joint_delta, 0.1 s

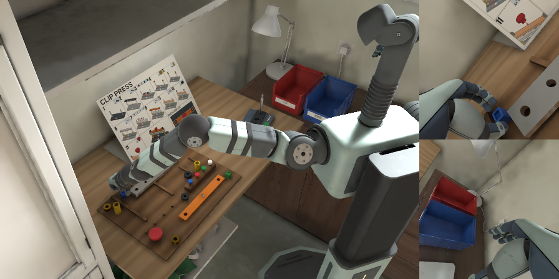R joints 171 67 44 117 79 -12 -45, 428 -348 318, 0 0 -100, 100 0 0, 81, tips 13 -10 103, 18 89 104, 3 90 105, -11 90 102. L joints 148 63 -53 74 -22 -8 -31, 323 718 42, 1 0 -100, -83 -56 -1, 27, tips 13 -19 104, 20 -60 105, 5 -59 105, -8 -34 55. Torso joints 755. Base. Camera -575 667 1091, 69 -21 -69, -30 -95 0

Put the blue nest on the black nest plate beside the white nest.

L490509512494503503496501t500500500i500500500m500501500r500500500 B500500500
